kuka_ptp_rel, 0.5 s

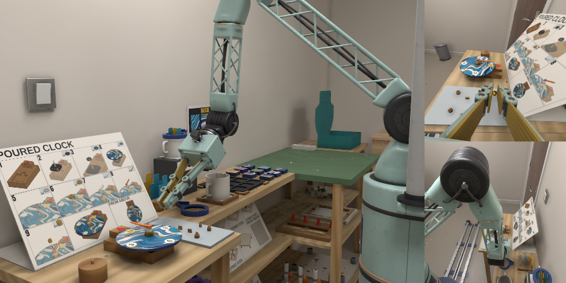R joints -11 44 132 102 52 6, 608 373 885, 7 80 -60, 100 -9 0, 12. Torso joints 89. Camera -109 1240 1212, 54 -83 -14, -84 -54 -1

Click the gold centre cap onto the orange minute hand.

PTP_REL {A1 -10.13, A2 -3.89, A3 2.33, A4 9.32, A5 -1.59, A6 1.50}
GRIP(0.1)
